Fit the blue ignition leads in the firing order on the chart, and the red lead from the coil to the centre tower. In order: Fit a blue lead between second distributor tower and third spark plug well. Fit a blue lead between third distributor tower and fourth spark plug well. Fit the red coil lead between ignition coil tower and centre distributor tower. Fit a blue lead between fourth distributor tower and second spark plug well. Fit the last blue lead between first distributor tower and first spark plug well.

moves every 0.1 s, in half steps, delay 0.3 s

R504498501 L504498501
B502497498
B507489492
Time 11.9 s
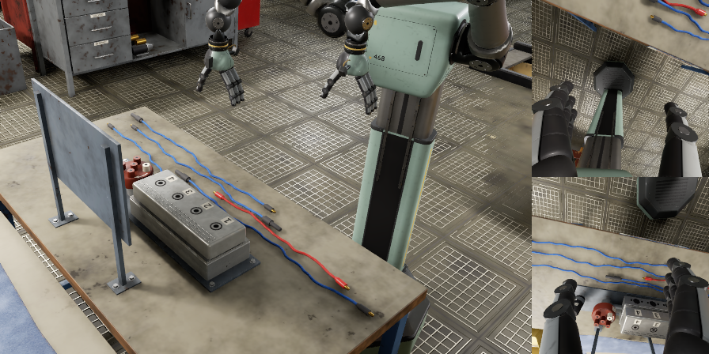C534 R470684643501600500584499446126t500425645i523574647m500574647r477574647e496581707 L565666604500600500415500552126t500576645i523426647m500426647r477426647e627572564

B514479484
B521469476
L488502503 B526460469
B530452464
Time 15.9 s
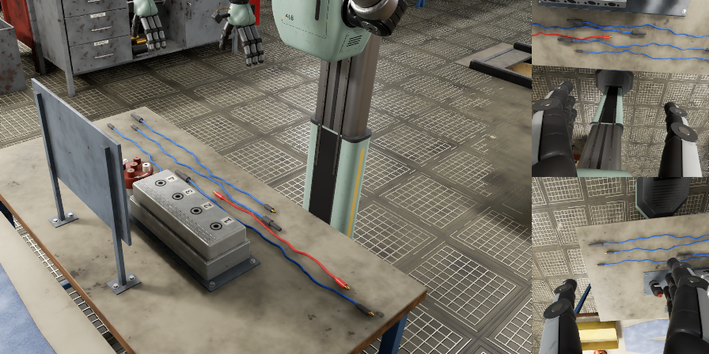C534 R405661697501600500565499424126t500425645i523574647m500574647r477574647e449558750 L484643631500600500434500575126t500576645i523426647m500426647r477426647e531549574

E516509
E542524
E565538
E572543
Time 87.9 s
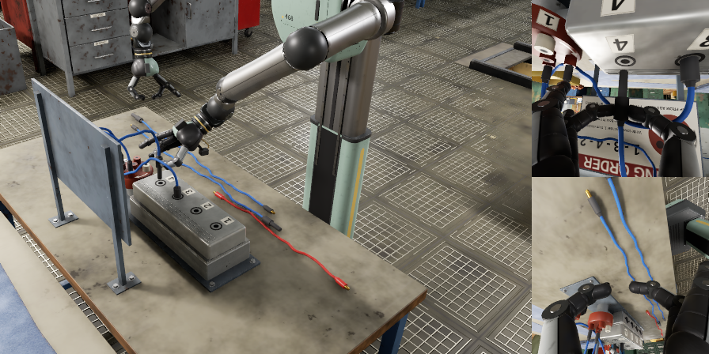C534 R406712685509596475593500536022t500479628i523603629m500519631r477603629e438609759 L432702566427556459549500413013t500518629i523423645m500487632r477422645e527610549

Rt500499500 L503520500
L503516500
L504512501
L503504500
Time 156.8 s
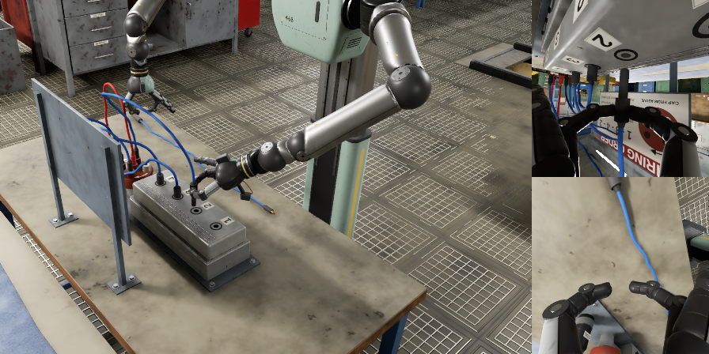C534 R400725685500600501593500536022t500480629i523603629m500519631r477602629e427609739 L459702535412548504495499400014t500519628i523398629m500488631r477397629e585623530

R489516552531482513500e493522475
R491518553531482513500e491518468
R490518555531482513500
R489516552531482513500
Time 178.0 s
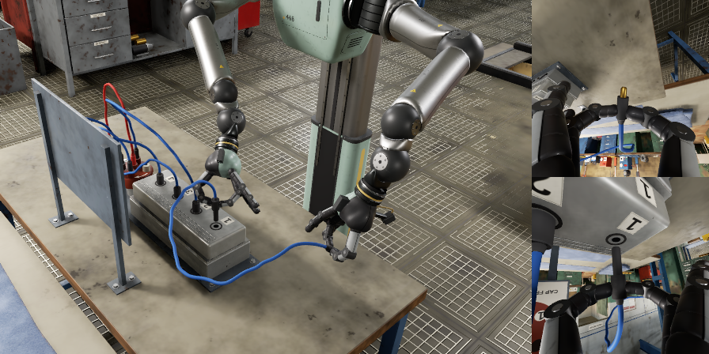C534 R477704517487559421598498483014t500482628i523600632m500513630r477602630e457620635 L540691463458591491522500402008t500516628i523423646m500490631r477423646e610603533

hold
hold
hold
hold
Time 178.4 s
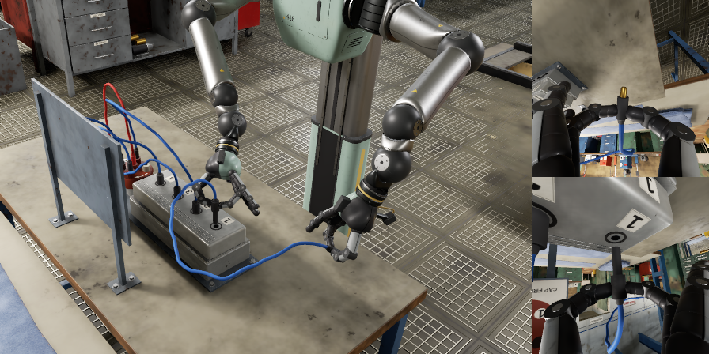C534 R477704517487558419598498483014t500482628i523600632m500513630r477602630e457620635 L540691463458590491522500402008t500516628i523423646m500490631r477423646e610603533

R500496506
R499496507 L499494507
hold
hold
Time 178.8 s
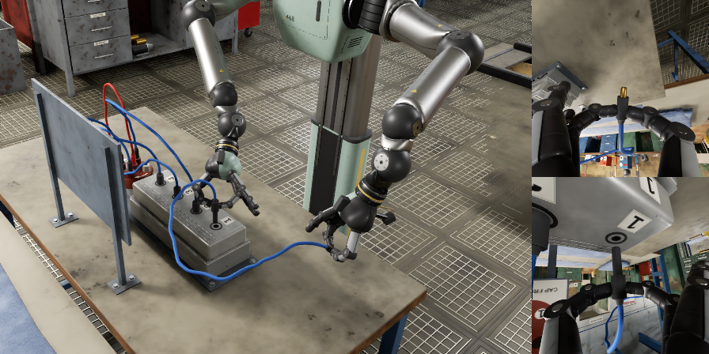C534 R477704517487558419598498483014t500482628i523600632m500513630r477602630e457620635 L540691463458590491522500402008t500516628i523423646m500490631r477423646e610603533

hold
hold
hold
hold
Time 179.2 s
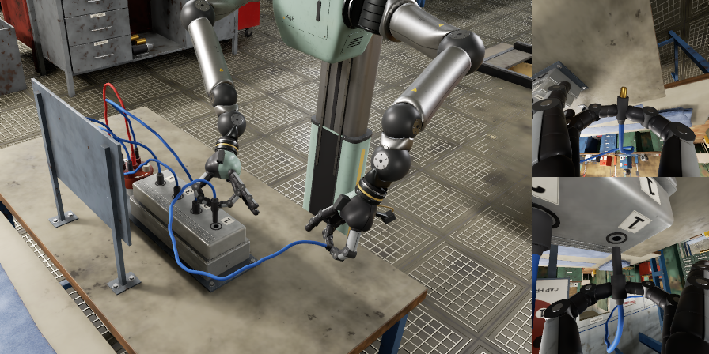C534 R476704517487558419598498483014t500482628i523600632m500513630r477602630e456620635 L540690464458590491522500402008t500516628i523423646m500490631r477423646e610603533

hold
hold
hold
hold
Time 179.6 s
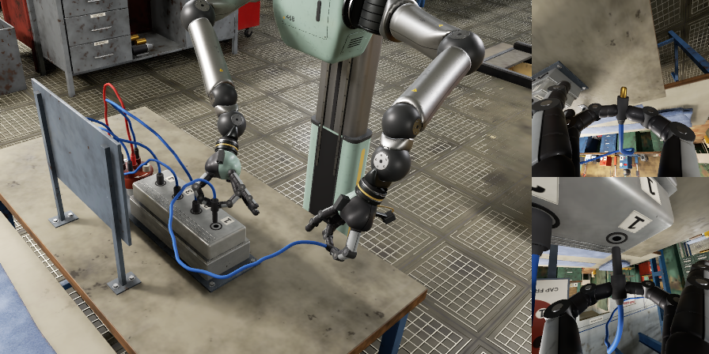C534 R476704517487558419598498483014t500482628i523600632m500513630r477602630e456620635 L540690464458590491522500402008t500516628i523423646m500490631r477423646e610603533

hold
hold
hold
hold
R502504504497500500500
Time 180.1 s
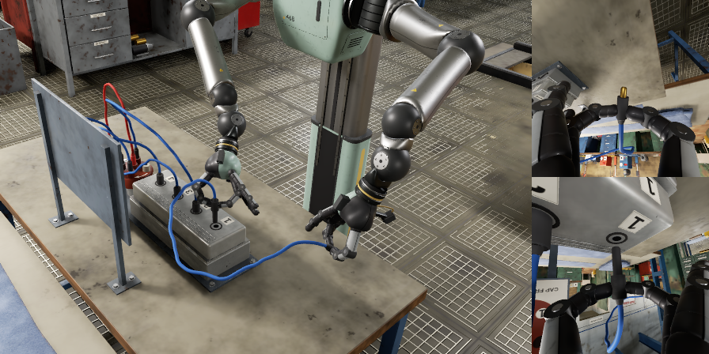C534 R476704517487558419598498483014t500482628i523600632m500513630r477602630e456620635 L540690464458590491522500402008t500516628i523423646m500490631r477423646e610603533

R503510505496500502500
R505516507493500502500
R503516505e506530502
R502516504496500502500e506534505
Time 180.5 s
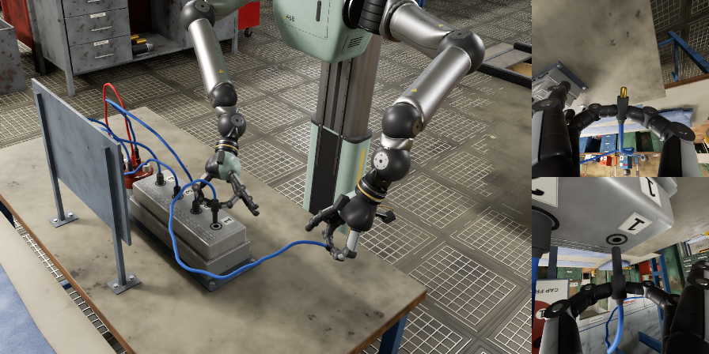C534 R477705518487557419598499483014t500482628i523600632m500513630r477602630e456621635 L540690464458590491522500402008t500516628i523423646m500490631r477423646e610603533

R499512504e505528507
R499510504
R500506503500500500500
R500504503
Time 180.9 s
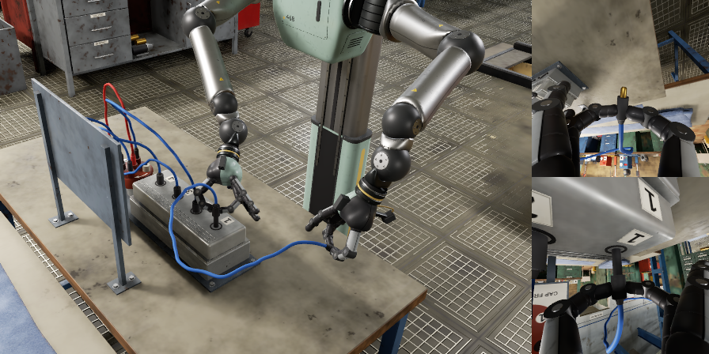C534 R477709518486554417598499483014t500482628i523600632m500513630r477602630e457627637 L540690464458590491522500402008t500516628i523423646m500490631r477423646e610602533

hold
hold
hold
hold
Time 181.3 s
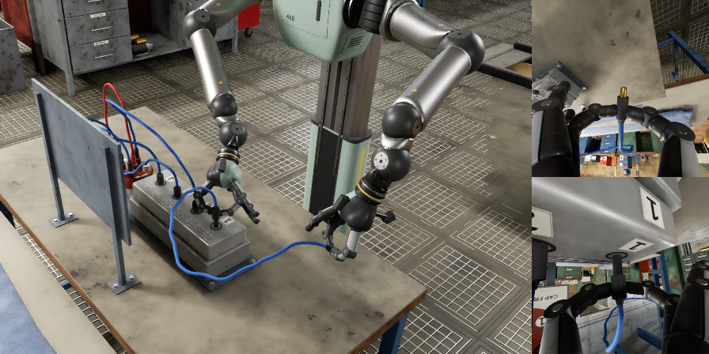C534 R477710518486554417598499483014t500482628i523600632m500513630r477602630e457628637 L540690464458590491522500402008t500516628i523423646m500490631r477423646e610602533

hold
hold
hold
hold
